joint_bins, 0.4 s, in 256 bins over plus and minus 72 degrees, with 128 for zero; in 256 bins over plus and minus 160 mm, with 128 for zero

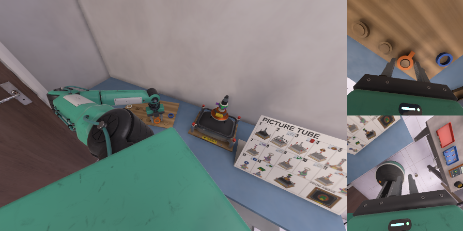R joints 121 63 -103 123 -71 95 -131, 454 -291 339, 1 0 -100, 17 -99 0, 18. L joints 111 119 -131 120 -110 75 82, 266 584 30, 1 0 -100, 97 -25 1, 54. Torso joints 633. Base. Head 59 47. Camera 94 69 644, 35 58 -73, 86 -52 0

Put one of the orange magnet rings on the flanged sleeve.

128 128 128 128 128 128 128 42 128 128 128 128 128 128 128 32 128 128 128 128 128 128
